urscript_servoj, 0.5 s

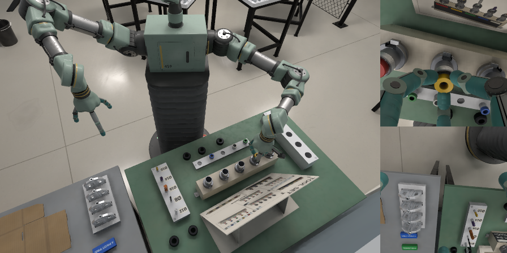R joints -25 134 20 118 -79 75 107, 397 -335 318, 0 0 -100, 0 100 0, 142, tips 0 -82 147, 71 41 147, -71 41 147. L joints 76 59 -81 98 -132 107 -17, 487 365 141, 0 0 -100, 93 -37 0, 19, tips 0 18 146, 15 -8 147, -16 -9 146. Torso joints 416. Base. Camera 980 32 1044, -59 2 -80, 3 100 1
servoj([-0.4296, 2.3380, 0.3464, 2.0596, -1.3721, 1.3037, 1.8623]) # right
rq_move(0) # right
set_thumb([0.000, -0.082, 0.147]) # right
set_index([0.071, 0.041, 0.147]) # right
set_middle([-0.071, 0.041, 0.147]) # right
servoj([1.3261, 1.0331, -1.4122, 1.7181, -2.2977, 1.8635, -0.2922]) # left
rq_move(220) # left
set_thumb([0.000, 0.018, 0.146]) # left
set_index([0.015, -0.008, 0.147]) # left
set_middle([-0.016, -0.009, 0.146]) # left
set_torso([0.416])
set_base([0.000, 0.000, 0.0000])

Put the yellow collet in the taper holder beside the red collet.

servoj([-0.4286, 2.3374, 0.3459, 2.0604, -1.3724, 1.3038, 1.8624]) # right
servoj([1.3643, 1.0502, -1.4115, 1.7534, -2.2927, 1.9089, -0.2880]) # left
rq_move(215) # left
set_thumb([0.000, 0.020, 0.146]) # left
set_index([0.017, -0.009, 0.147]) # left
set_middle([-0.018, -0.010, 0.146]) # left
set_base([0.000, 0.000, -0.0003])
